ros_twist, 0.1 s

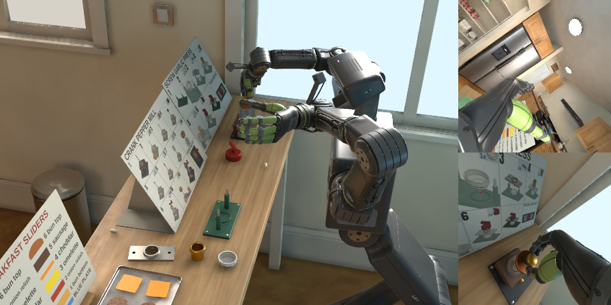R 406 -508 158, 0 0 -100, 36 -93 0, 29, tips 14 25 124, 24 68 125, 7 70 125, -10 42 58, -22 41 53. L 320 251 537, 98 11 17, 13 -99 -9, 96, tips 15 12 123, 21 -106 124, 4 -106 125, -13 -107 122, -28 -104 102. Base. Camera 156 1522 1291, 13 -82 -56, -99 -16 1

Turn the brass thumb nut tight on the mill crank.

right_twist: {linear: {x: -0.002, y: 0.000, z: 0.004}, angular: {x: 0.01, y: -0.02, z: 2.04}}
right_gripper: {position: 0.030}
right_thumb: {thumb_x: 0.010, thumb_y: -0.005, thumb_z: 0.000}
right_index: {index_x: 0.000, index_y: 0.000, index_z: 0.000}
right_middle: {middle_x: 0.000, middle_y: 0.000, middle_z: 0.000}
right_ring: {ring_x: 0.001, ring_y: -0.020, ring_z: 0.018}
right_little: {little_x: -0.001, little_y: 0.014, little_z: 0.023}
left_twist: {linear: {x: 0.000, y: 0.000, z: 0.000}, angular: {x: 0.00, y: 0.00, z: 0.00}}
left_gripper: {position: 0.096}
left_thumb: {thumb_x: 0.000, thumb_y: 0.000, thumb_z: 0.000}
left_index: {index_x: 0.000, index_y: 0.000, index_z: 0.000}
left_middle: {middle_x: 0.000, middle_y: 0.000, middle_z: 0.000}
left_ring: {ring_x: 0.000, ring_y: 0.000, ring_z: 0.000}
left_little: {little_x: 0.000, little_y: 0.000, little_z: 0.000}
cmd_vel: {linear: {x: 0.000, y: 0.000}, angular: {z: 0.00}}
